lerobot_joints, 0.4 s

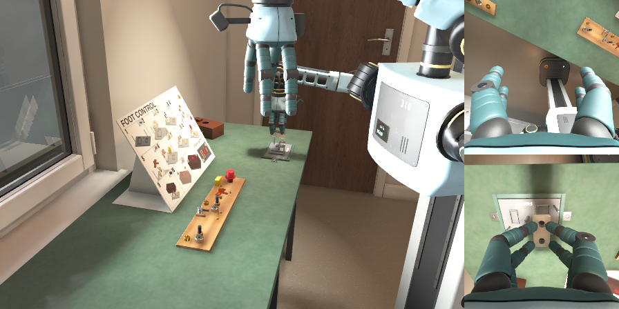R joints 116 126 -108 103 -104 98 92, 212 -612 102, -3 0 -100, 41 91 -1, 11, tips 19 -13 129, 19 14 129, -19 19 131, -19 -19 131. L joints 149 25 -127 70 -41 105 -56, 468 187 453, 0 0 -100, 0 -100 0, 112, tips 19 66 131, 19 -66 131, -19 -66 131, -19 66 131. Torso joints 576. Base. Camera 629 797 617, -16 -91 -39, -99 16 2
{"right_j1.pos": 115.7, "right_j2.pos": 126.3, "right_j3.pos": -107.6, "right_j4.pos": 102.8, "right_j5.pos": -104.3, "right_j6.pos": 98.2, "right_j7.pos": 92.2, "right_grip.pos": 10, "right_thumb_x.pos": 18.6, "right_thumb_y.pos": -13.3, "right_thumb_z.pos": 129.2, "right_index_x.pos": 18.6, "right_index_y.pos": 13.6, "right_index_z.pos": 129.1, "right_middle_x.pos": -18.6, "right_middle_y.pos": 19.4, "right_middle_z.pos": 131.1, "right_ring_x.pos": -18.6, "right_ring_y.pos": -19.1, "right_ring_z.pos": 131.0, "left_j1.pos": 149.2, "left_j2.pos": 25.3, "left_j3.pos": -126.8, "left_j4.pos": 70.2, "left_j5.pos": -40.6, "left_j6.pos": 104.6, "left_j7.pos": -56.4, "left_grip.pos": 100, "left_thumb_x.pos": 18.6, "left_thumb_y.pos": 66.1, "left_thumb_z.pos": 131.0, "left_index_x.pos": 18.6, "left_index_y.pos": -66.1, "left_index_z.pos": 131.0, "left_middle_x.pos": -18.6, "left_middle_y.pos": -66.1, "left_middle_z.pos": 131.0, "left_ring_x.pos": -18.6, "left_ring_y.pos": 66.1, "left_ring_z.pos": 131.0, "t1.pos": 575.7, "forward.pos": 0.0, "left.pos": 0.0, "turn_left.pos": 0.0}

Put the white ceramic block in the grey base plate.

{"right_j1.pos": 111.5, "right_j2.pos": 122.4, "right_j3.pos": -111.3, "right_j4.pos": 99.9, "right_j5.pos": -102.8, "right_j6.pos": 94.9, "right_j7.pos": 94.1, "right_grip.pos": 0, "right_thumb_x.pos": 18.6, "right_thumb_y.pos": -6.2, "right_thumb_z.pos": 126.4, "right_index_x.pos": 18.6, "right_index_y.pos": 0.1, "right_index_z.pos": 123.5, "right_middle_x.pos": -18.6, "right_middle_y.pos": 0.3, "right_middle_z.pos": 123.6, "right_ring_x.pos": -18.6, "right_ring_y.pos": 0.0, "right_ring_z.pos": 123.5, "left_j1.pos": 149.2, "left_j2.pos": 25.4, "left_j3.pos": -126.8, "left_j4.pos": 70.2, "left_j5.pos": -40.6, "left_j6.pos": 104.6, "left_j7.pos": -56.4, "left_grip.pos": 100, "left_thumb_x.pos": 18.6, "left_thumb_y.pos": 66.1, "left_thumb_z.pos": 131.0, "left_index_x.pos": 18.6, "left_index_y.pos": -66.1, "left_index_z.pos": 131.0, "left_middle_x.pos": -18.6, "left_middle_y.pos": -66.1, "left_middle_z.pos": 131.0, "left_ring_x.pos": -18.6, "left_ring_y.pos": 66.1, "left_ring_z.pos": 131.0, "t1.pos": 575.7, "forward.pos": -0.2, "left.pos": 0.1, "turn_left.pos": 0.0}
